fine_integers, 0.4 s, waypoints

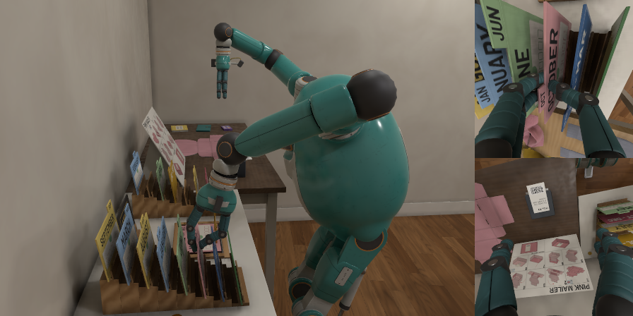R 386 -343 367, 1 0 -100, 0 100 0, 126, tips 0 -75 146, 12 74 147, -12 74 147. L 384 475 125, 29 4 -96, -95 -13 -29, 0, tips 0 -1 142, 12 -14 149, -12 -14 149. Base. Camera 285 1313 576, 2 -96 -28, -100 -3 1
38640,-34313,36716,-26,31356,-47,12610,0,-7490,14558,1152,7364,14673,-1151,7365,14673,38384,47458,12499,-21865,19120,-2923,0,0,-131,14212,1152,-1399,14944,-1151,-1404,14918,0,0,0

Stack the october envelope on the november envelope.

38646,-34295,36748,-26,31353,-50,12610,0,-7487,14559,1152,7360,14675,-1152,7360,14675,39724,45399,17777,-21983,19214,-2731,0,0,-1024,13862,1151,210,14229,-1152,110,14306,-3,2,-1
